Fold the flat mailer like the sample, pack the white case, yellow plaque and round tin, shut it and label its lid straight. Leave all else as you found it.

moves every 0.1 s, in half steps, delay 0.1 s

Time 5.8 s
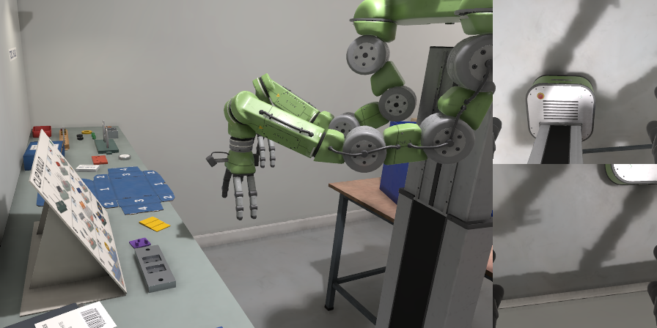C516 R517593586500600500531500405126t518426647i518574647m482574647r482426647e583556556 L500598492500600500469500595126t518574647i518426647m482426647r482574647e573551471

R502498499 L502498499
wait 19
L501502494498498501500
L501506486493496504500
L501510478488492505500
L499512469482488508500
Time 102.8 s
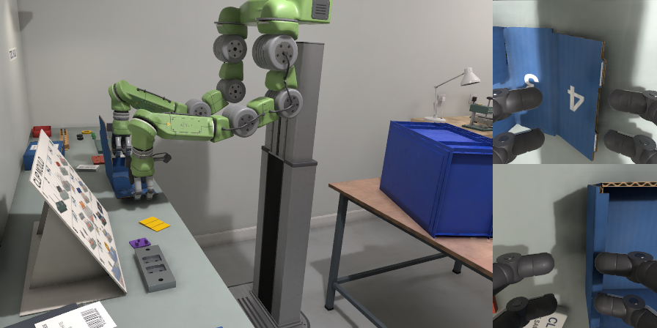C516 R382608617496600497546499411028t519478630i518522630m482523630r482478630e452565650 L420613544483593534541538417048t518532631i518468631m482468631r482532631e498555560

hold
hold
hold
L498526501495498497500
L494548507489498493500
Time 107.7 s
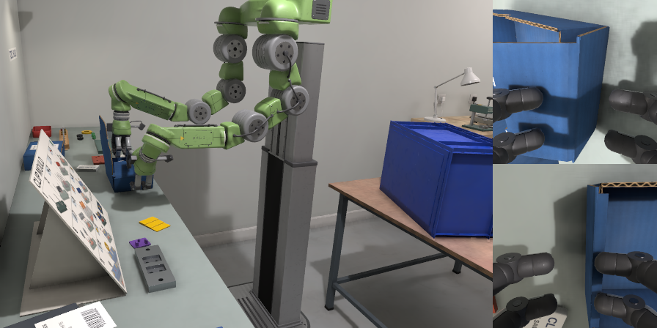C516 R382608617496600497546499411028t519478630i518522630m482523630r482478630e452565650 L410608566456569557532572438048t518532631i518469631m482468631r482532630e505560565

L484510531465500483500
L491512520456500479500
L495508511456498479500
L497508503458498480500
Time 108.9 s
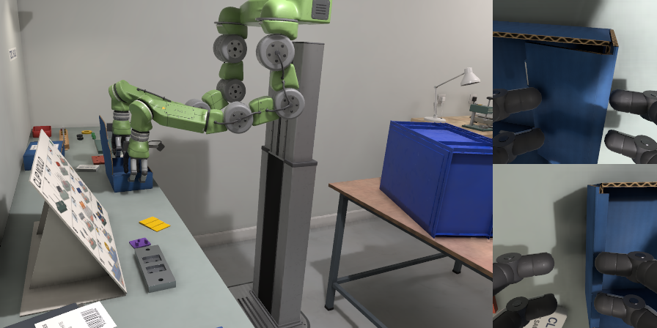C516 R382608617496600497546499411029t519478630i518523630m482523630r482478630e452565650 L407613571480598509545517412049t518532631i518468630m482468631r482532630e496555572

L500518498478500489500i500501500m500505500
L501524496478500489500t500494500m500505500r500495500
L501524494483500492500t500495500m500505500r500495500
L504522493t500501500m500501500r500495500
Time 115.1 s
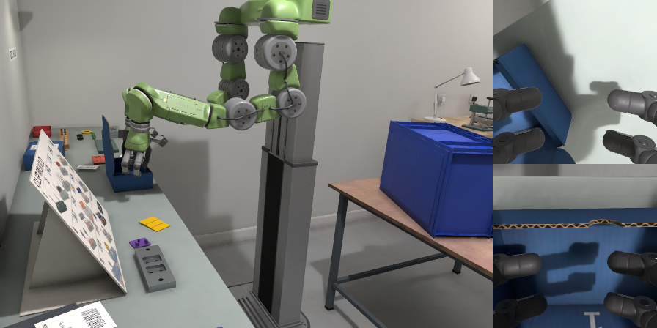C516 R399614595493600497545501411047t519469630i518532631m482531630r482469631e461568646 L415600551484596522481519404047t518531630i518468631m482468631r482531630e496551563

R501558502 L451498449506560536500
R501530504 L428504441502552542500
L414506438500544543500
Rt500500502i500498501m500497499r500503499 L400508447501536539500
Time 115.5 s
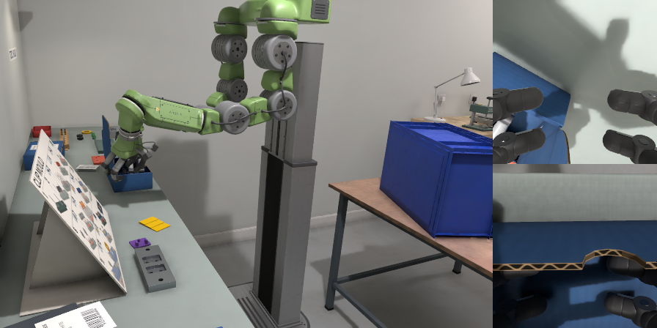C516 R399623595493600496546500411046t519469629i518531629m482531630r482469631e461570646 L403600540472589535439512422046t518531630i518469631m482469631r482531630e486553553

Rt500503501i500495500m500494498r500506498 L395508466503530532500
R503512505i500493500m500493498r500507498 L413506512503526521500
Rt500504500i500494500m500496499r500504499 L443504550503520511500
Rt500502501i500498501m500500501r500500501 L484504556502512507500
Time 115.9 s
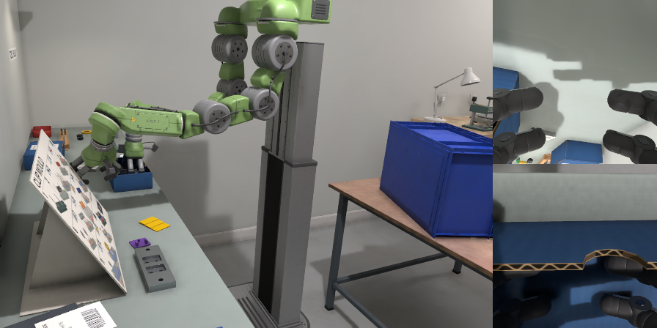C516 R398623595493600497545500411040t519470629i518527628m482525629r482475629e461570646 L384602537465582545422501438046t518531630i518469631m482469631r482531630e473550547

Ri500501502m500503501r500497501 L521500540503506505500
Rt500499502i500503502m500504501 L542500531503506503500
Rr500497501 L544500529503508503500
L541500528504510501500
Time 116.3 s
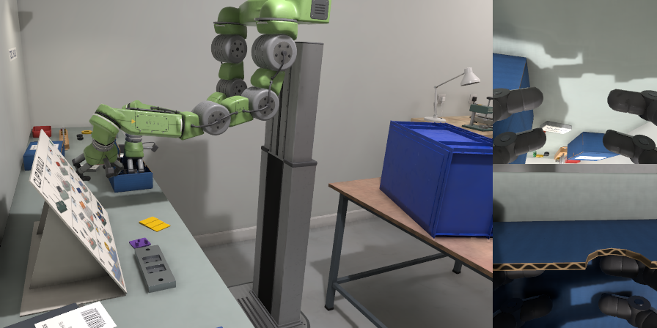C516 R399623595493600497546500411038t519472628i518526628m482527630r482473630e462570646 L388602545465580549418500443046t518531630i518469631m482470631r482531630e479554551

Ri500504503m500502501r500498501 L536500531502510500500
Rt500498502r500498500 L529498532502508500500
L525498533504508501500m500498500
L515500522502506500500m500496500
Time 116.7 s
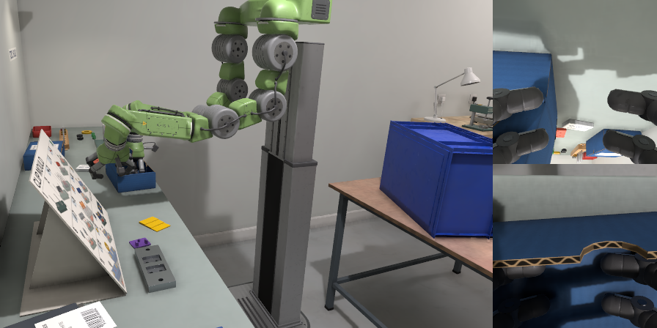C516 R399623595493600497546500411039t519472629i518527628m482529630r482471630e462570646 L395602551468578553415500448046t518531630i518469631m482472630r482531630e484556554

Lm500495500
Lm500494501
L500500502m500494501
L499500504500500500500t500497500i500502500m500498501r500499500
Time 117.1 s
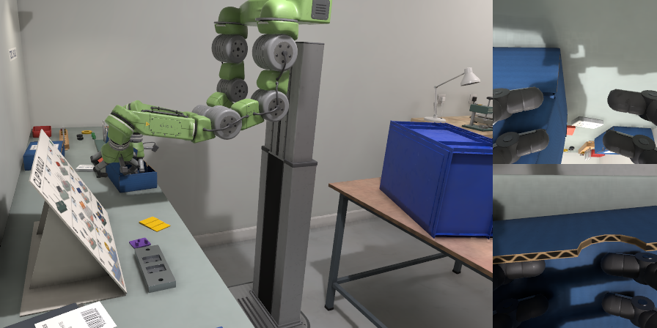C516 R399623595493600497546500411039t519471629i518527628m482529630r482470630e461570646 L396602553469578554413500450046t518531630i518469631m482472630r482531630e485556554

L500498516505504503500t500493500i500505500m500503501r500495500
L501496531511510507500t500494500i500505500m500504501
L496494540517508508500t500496500i500505500m500504501r500495500
Rr500499500 L490490543520502509500t500498500i500505500m500504501r500495500
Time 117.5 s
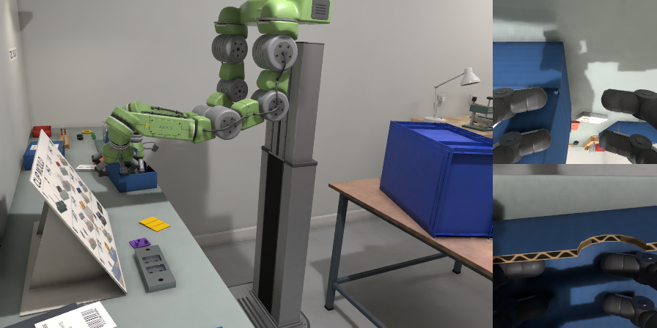C516 R399623595493600497546500411039t519471629i518526628m482529630r482470630e461570646 L397601557469574560411500454036t518525631i518473631m482477630r482527630e485557554

L483490543522500511500i500505500m500503501r500495500
L480490542522500511500t500498500i500505500m500503502r500495500
L477490538520498511500t500497500i500505500m500503502r500495500
L476490531519498509500t500496500i500505500m500502502r500495500
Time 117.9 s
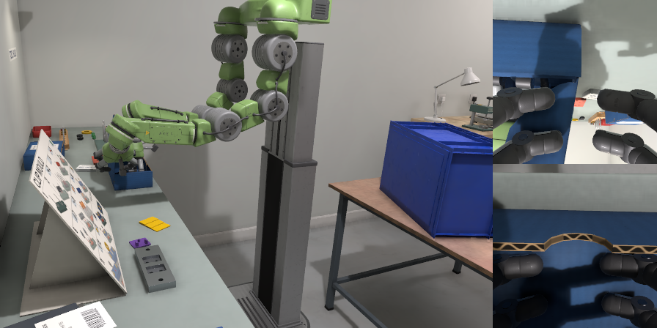C516 R398623595493600497546500411040t519470629i518526628m482529630r482470630e461570646 L393599565465561571411500455028t518523631i518479631m482485628r482521630e484558555

L479494526515500508500t500496500i500505500m500502503r500495501
L481496520511500507500t500496500i500505500m500502503r500495500
L486498515t500496500i500505500m500502503r500495500
L491498510502498500500t500496500i500505500m500502503r500495500
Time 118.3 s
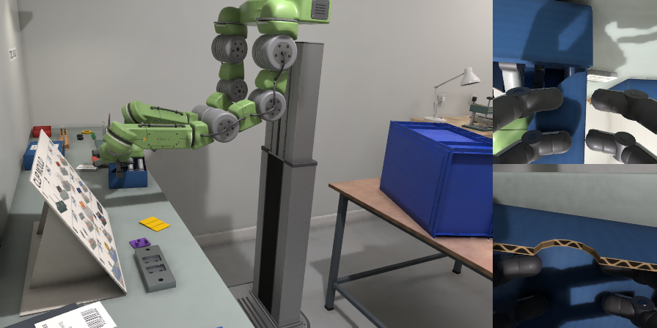C516 R398623595493600497546500411041t519469629i518526628m482529630r482470630e461570646 L389598569462552576411500455017t518518631i518485631m482491628r482516631e482559555

Lt500495500i500505500m500503502r500499499
Lt500495500i500505500r500499499
L499500506t500495500i500505500m500504501
Lt500495500i500505500
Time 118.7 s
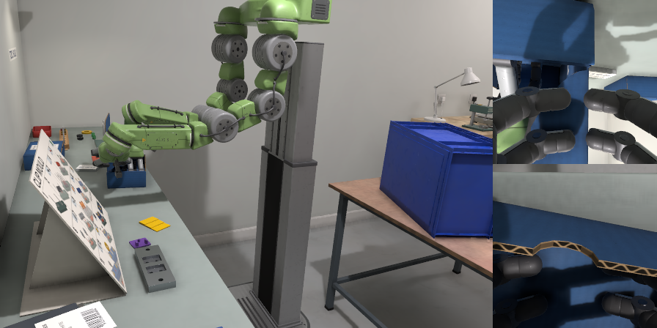C516 R398623595493600497546500411041t519469629i518526628m482529630r482470630e461570646 L388598569461552576411500454006t518512631i518490631m482494629r482518632e482559555

Lt500496500i500505500
Lt500496500r500498498
L496500507500502500500t500503499i500495499m500493501r500492498
L480500532500518500500t500509500i500489499m500485501r500496498
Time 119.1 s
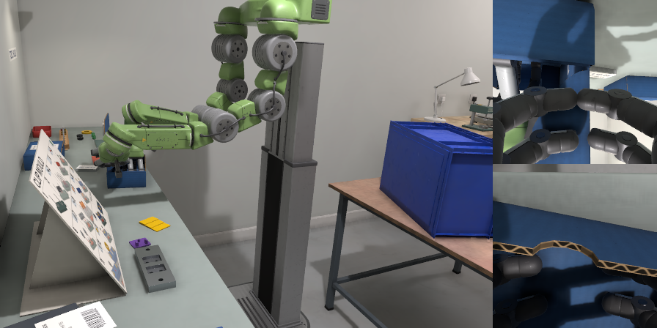C516 R398623595493600497546500411041t519469629i518526628m482529630r482470630e461570646 L388598569461552576411500454000t518508631i518494631m482496629r482519632e482559555

L458502562498538500500t500514501i500484499m500477501r500503498
L465500553494536499500t500516500i500482500m500471501r500512498
L492500517488518497500t500515500i500484500m500468502r500515500
L517504481481504493500m500475500
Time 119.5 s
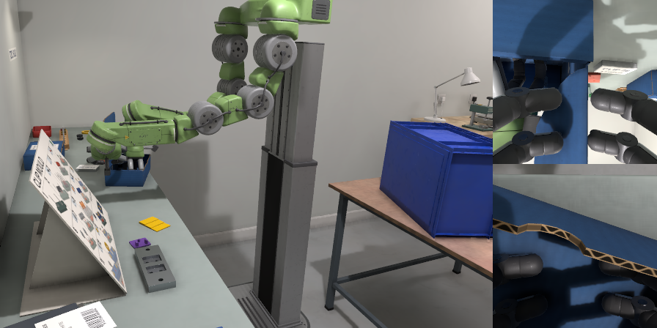C516 R398623595494600497545500411039t519470629i518526628m482529630r482470630e461570646 L383598578478553582404500474031t518524631i518477630m482473629r482523630e469552553

L526502461475498494500m500484499
L527504449473498493500m500496501
L522506444469500491500m500507502
R503486513500508500500 L527506447464482485500m500510501
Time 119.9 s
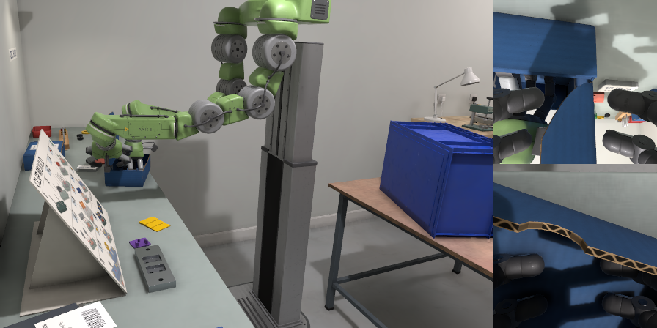C516 R398623595493600497545500411039t519471629i518526628m482529630r482470630e461570646 L388600569480568571404500473046t518531631i518469630m482458629r482531630e472551553

R501450529500522500500 L539500456461456482500m500510501
R495418546500528502500t500500501e501484513 L552496473462440479500m500506500
R493410562500526502500t500499500i500502500m500501500e497480514 L552492488464434477500m500503500e541510526
R485422579500518500500e496488507 L543496519469432474500e552510548
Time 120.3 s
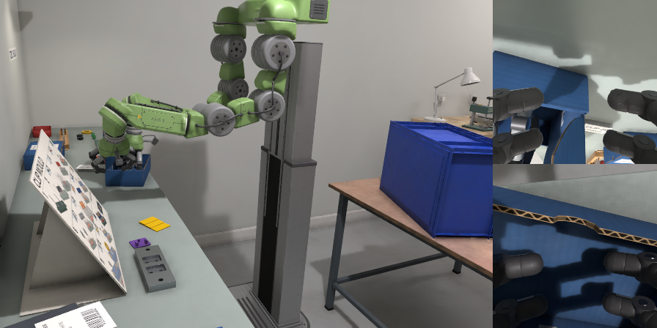C516 R398614600493600498534500406043t519470630i518529631m482530631r482470630e462568648 L395601560474584547414502449046t518531631i518469630m482467631r482531630e483555558

R476440591 L533500551476430474500
R470462591494482499500m500501500 L526502572480428471500
R466480582484452500500e496496532 L520502579485428470500e502492525
R465492578477434501500 L521504583485428470500
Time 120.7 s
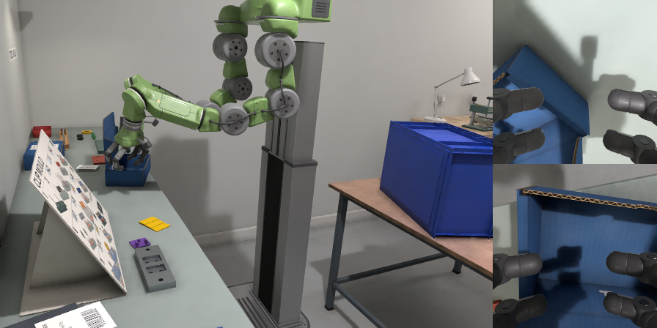C516 R393601619493600493536496407046t519469630i518531631m482531631r482470630e462566655 L403600569478596514457503410046t518531631i518469630m482469631r482531630e491555571

R466494574475428500500 L519506585486428472500
R468494573477428503500 L500518584491430479500
R467494570477428503500 L476538585498436489500
R448498553475434510500e442474525 L467564570503452497500e452490530
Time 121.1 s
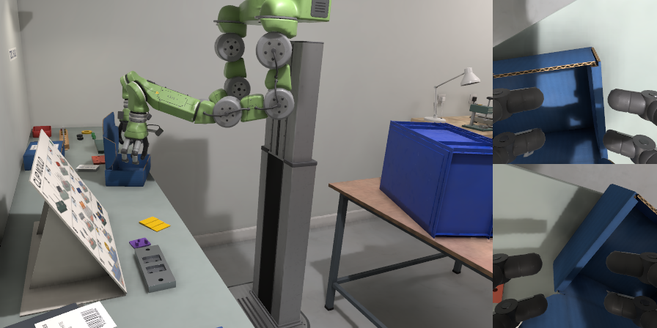C516 R385600634502596473577482439046t519469630i518531631m482531631r482470630e454565661 L404604586492600498507498400046t518531631i518469630m482469631r482531630e484550579

R423500531473440520500e429482522 L475586545502470499500
R404504508473446528500e456494512 L489588520502486500500e484522508
R393506491474454533500 L499578504
R391500476474462531500 L500544498
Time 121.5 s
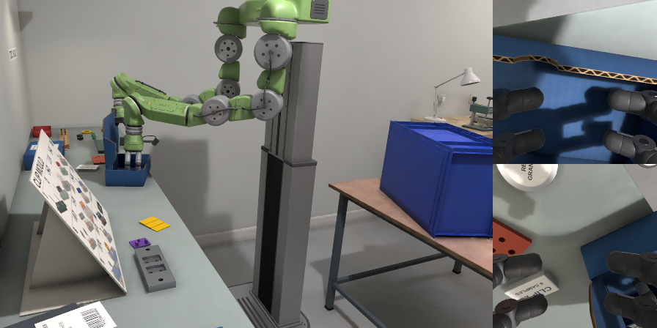C516 R368601639503590456597487481046t519469630i518531631m482531631r482470630e439561665 L399620595495600497526498403046t518531631i518469630m482469631r482531630e478552582

R397502459475468525500 L505522497
R430504440482474516500 Li500499502
R474506422489478510500
R513506435493486504500 Lt500499501i500499503
